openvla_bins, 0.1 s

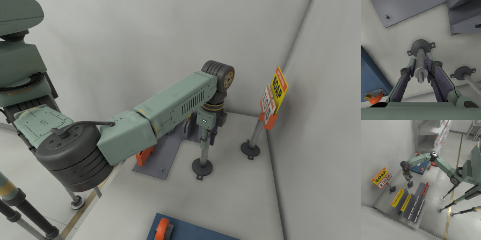R 91 77 602, -3 80 61, 59 -48 65, 24. Base. Camera 562, 2 -79 -61

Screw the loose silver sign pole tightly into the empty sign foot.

128 128 128 128 139 137 38 128 128 128
